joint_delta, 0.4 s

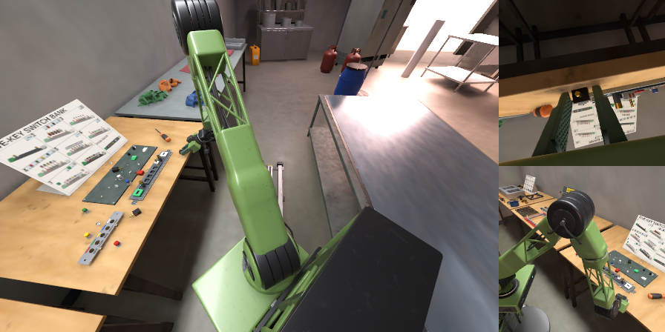R joints 19 45 124 101 51 14, 803 -58 9, 50 63 -59, -78 62 0, 32. Torso joints 556. Base. Camera -1 141 676, 50 -46 -74, -68 -74 0

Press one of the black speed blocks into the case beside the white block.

R500500500500500500480 B500500500
